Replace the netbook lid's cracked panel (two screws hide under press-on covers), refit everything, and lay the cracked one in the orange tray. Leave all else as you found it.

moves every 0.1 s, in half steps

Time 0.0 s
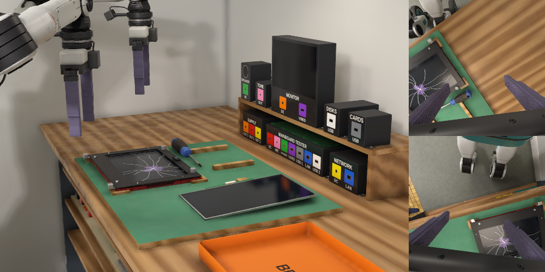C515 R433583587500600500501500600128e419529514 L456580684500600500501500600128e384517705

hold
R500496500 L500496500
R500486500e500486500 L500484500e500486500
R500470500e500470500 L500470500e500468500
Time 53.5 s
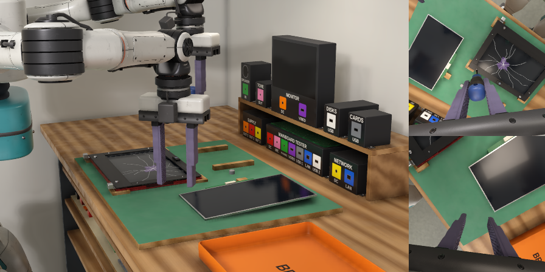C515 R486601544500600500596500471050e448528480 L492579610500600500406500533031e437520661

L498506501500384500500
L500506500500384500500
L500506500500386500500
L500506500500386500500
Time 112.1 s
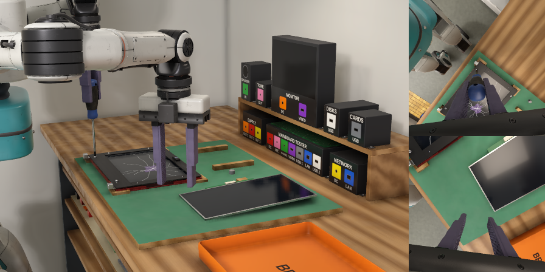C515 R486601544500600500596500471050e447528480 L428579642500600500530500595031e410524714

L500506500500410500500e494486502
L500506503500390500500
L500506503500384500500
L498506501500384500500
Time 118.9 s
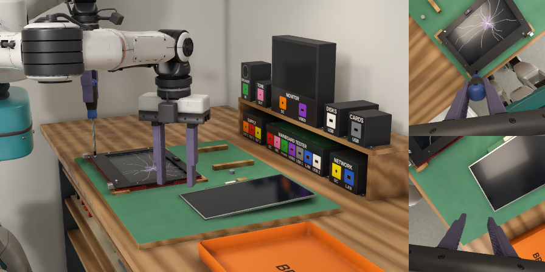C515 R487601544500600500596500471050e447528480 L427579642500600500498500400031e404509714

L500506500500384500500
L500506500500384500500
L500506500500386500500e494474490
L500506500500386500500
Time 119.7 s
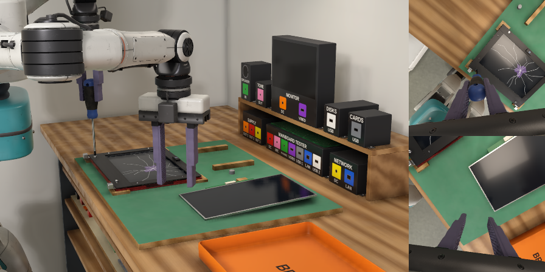C515 R486601544500600500596500471050e447528480 L428579642500600500595500468031e402501712

L500506500500498500500
hold
hold
L498496501
L498488501500506500500
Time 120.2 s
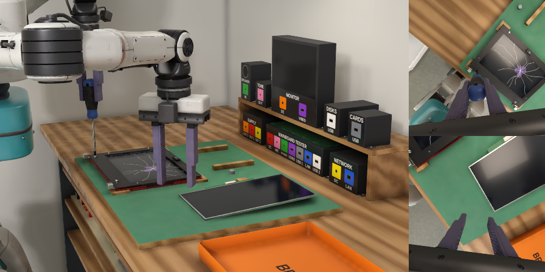C515 R487601544500600500596500471050e447528480 L428579642500600500595500469031e401501712

L500488500500548500500
L500494500500592500500e507516502
L498500501501608502500
L498500501500612500500
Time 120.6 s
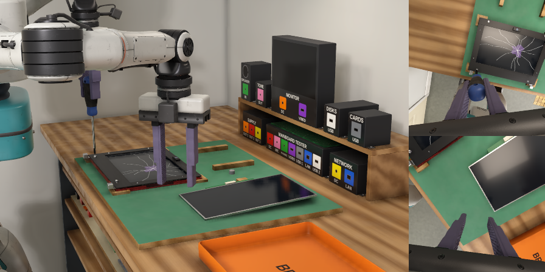C515 R487601544500600500596500471050e447528480 L427577642500600500563500422031e403504712

L500500500500612500500
L498500501500612500500e507522505
L500500500500614500500
L501500502500614500500
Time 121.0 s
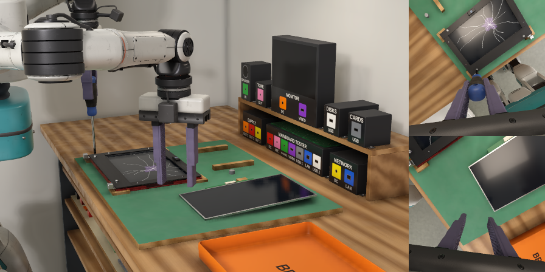C515 R487601544500600500596500471050e447528480 L427577642501600500481500402031e404510714

L500502503500612500500e505522503
L500500503500612500500
L500500500500612500500
L501500502501612502500e508520501
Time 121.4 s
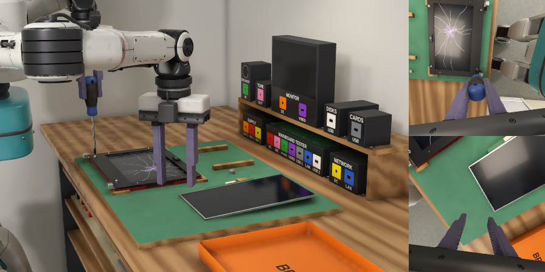C515 R487601544500600500596500471050e447528480 L427577642501600500413500451031e406515715

L503500500501614502500
L502500499500614500500
L500500500500612500500e507520499
L500500500500612500500
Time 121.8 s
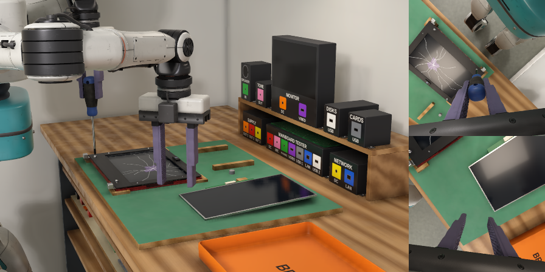C515 R487601544500600500596500471050e447528480 L428577643500600500406500535031e408520714

L502500499500612500500
L502502499501614502500e509514498
L502502499501614502500
L502500499500612500500
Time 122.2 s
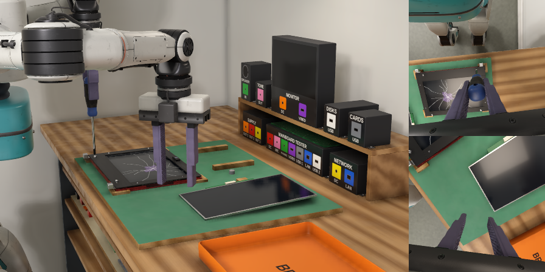C515 R487601544500600500596500471050e447528480 L428577642500600500467500594031e410524714

L502500499500612500500e502500499
L500500500500606500500e497488500
L499506498500564500500
L500514500500514500500
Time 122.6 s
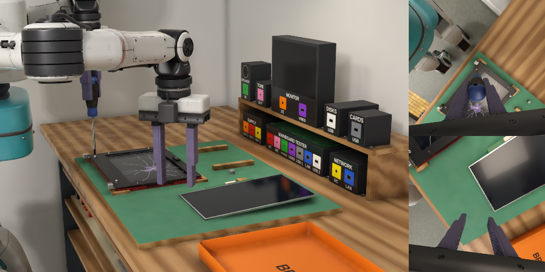C515 R487601544500600500596500471050e447528480 L428578642500600500536500593031e410525714

L500512500500456500500
L498506501500408500500
L498506501500390500500
L500506503500386500500e491480502
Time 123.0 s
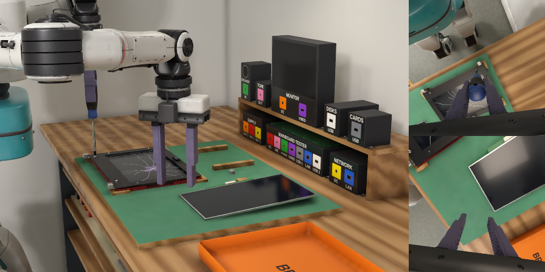C515 R486601544500600500596500471050e447528480 L428579642500600500492500600031e409523714

L498506501500384500500
L498506501500384500500
L498506501500386500500
L498506501500386500500e490480504
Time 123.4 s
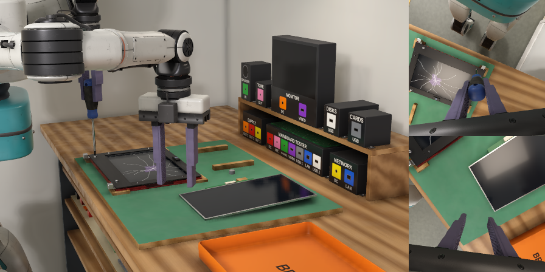C515 R486601544500600500596500471050e447528480 L428579642500600500413500549031e408519714

L498506501500384500500
L497506500500384500500
L497506500500384500500
L497506500500386500500
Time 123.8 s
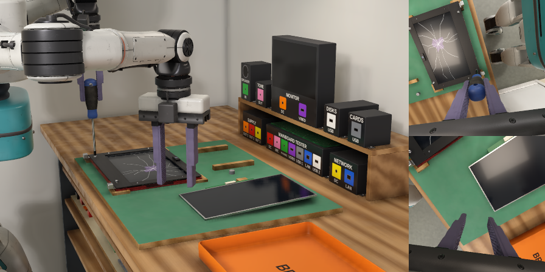C515 R486601544500600500596500471050e447528480 L428579642500600500406500465031e406514714

L497506500500386500500
L497506500500384500500
L499506498500384500500
L499506498500386500500
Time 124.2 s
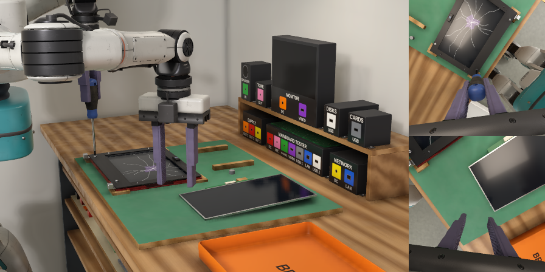C515 R486601544500600500596500471050e447528480 L427579642500600500466500406031e405511714

L500506500500386500500
L500506500500384500500e493476495
L500506500500384500500
L500506500500386500500
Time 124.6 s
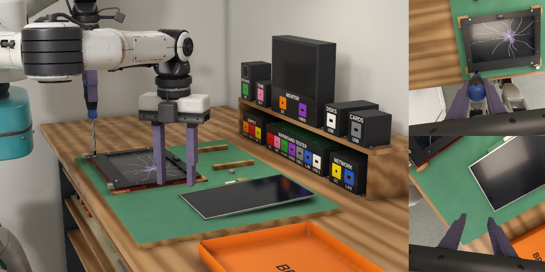C515 R486601544500600500596500471050e447528480 L428579642500600500550500414031e403506713

L500506500500386500500e492474491
L500506500500392500500e488462486
L500506500500432500500
hold
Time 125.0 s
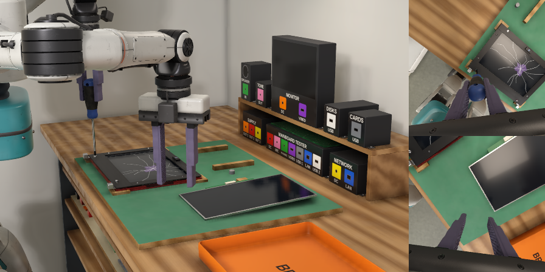C515 R486601544500600500596500471050e447528480 L428579642500600500595500467031e401500711

hold
hold
L500496500
L500488500500506500500
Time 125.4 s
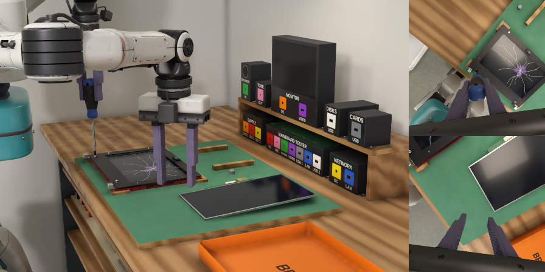C515 R487601544500600500596500471050e447528480 L428578642500600500595500468031e401499711

L500488500500546500500
L498494501500590500500
L498500501500610500500e508522506
L498500501500612500500
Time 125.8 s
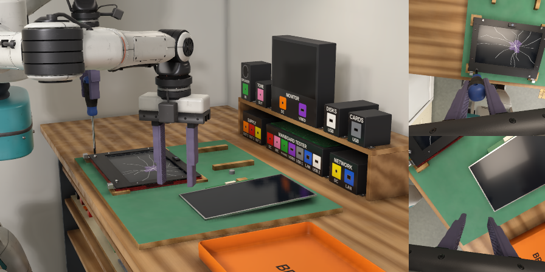C515 R487601544500600500596500471050e447528480 L428577642500600500554500416031e402503712

L498500501500612500500
L500500500500612500500
L501500502500614500500e508522503
L501500502500614500500
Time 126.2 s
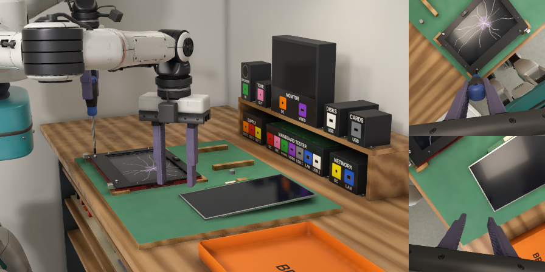C515 R487601544500600500596500471050e447528480 L428577642500600500470500405031e404508714

L500500500500612500500
L500500500500612500500
L501500502500612500500e507522502
L501500502500612500500
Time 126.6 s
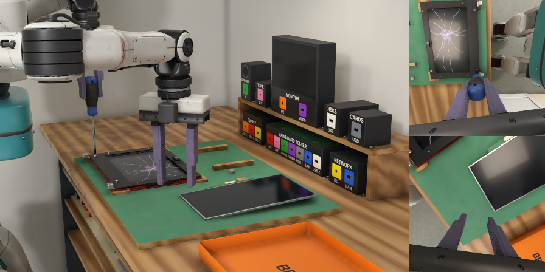C515 R487601544500600500596500471050e447528480 L428577642500600500408500461031e406514714

L501500502500614500500e506518500
L500502500500614500500
L500500500500612500500
L502500499500612500500
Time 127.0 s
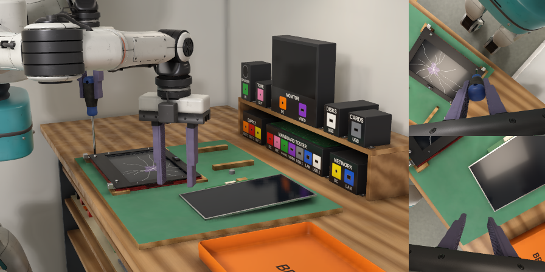C515 R487601544500600500596500471050e447528480 L428577643500600500411500545031e407519714

L503500500500614500500e507518499
L502500499501614502500
L502500499502612499500
L502502499500612500500e507518499
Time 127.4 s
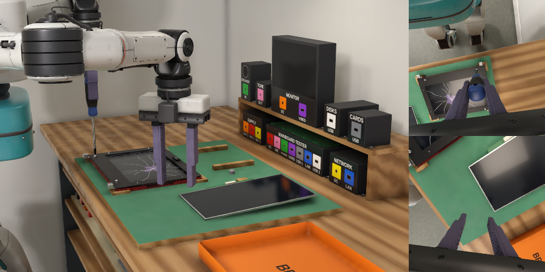C515 R487601544500600500596500471050e447528480 L428577642500600500477500597031e409524714

L500500500500612500500
L499500498500604500500e500498500
L499508498500566500500e496488501
L500514500500514500500e496492501
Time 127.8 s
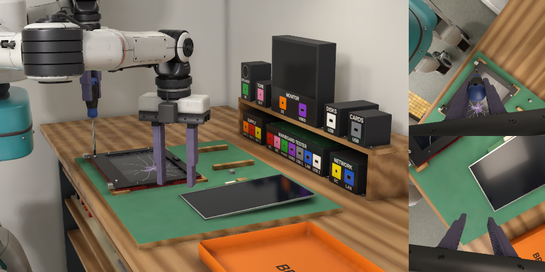C515 R487601544500600500596500471050e447528480 L428578642500600500536500593031e410524714

L501510502500456500500
L500506503500410500500
L498506501500388500500
L498506501500384500500
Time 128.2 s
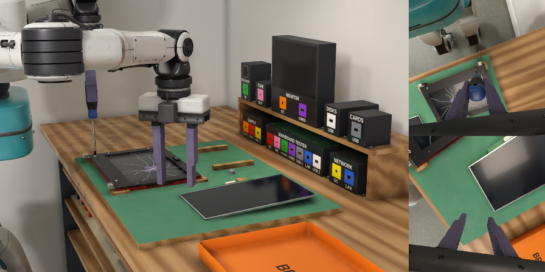C515 R486601544500600500596500471050e447528480 L428579642500600500471500596031e409522714

L498506501500386500500e491480502
L498506501500386500500
L498506501500384500500
L498506501500384500500e492480499
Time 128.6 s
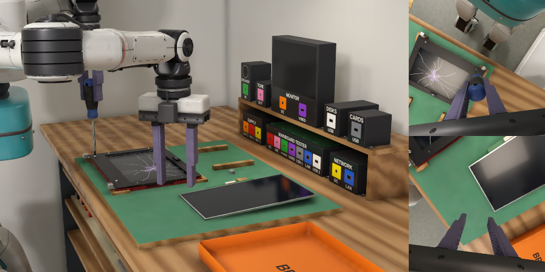C515 R486601544500600500596500471050e447528480 L428579642500600500408500539031e407518714

L498506501500386500500
L498506501500386500500
L497506500500384500500
L497506500502384499500
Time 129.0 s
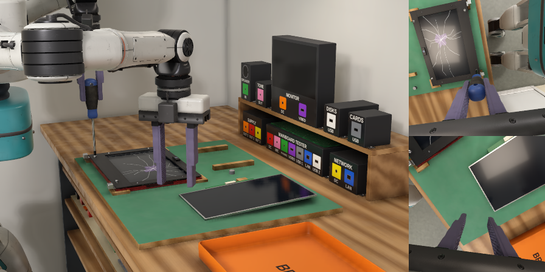C515 R486601544500600500596500471050e447528480 L428579642500600500411500455031e405513714

L499506498502386499500
L500506500500386500500
L500506500500384500500
L500506500500384500500
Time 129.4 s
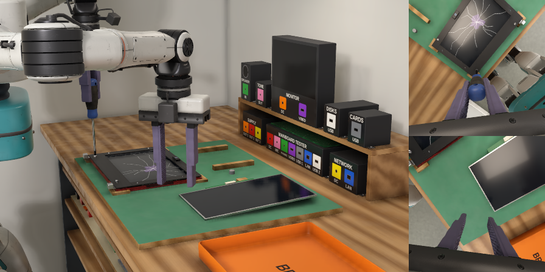C515 R486601544500600500596500471050e447528480 L428579642500600500476500403031e404510714

L499504498500386500500e493476495
L499504498500386500500
L499504498500386500500
L500504500500386500500e492474491
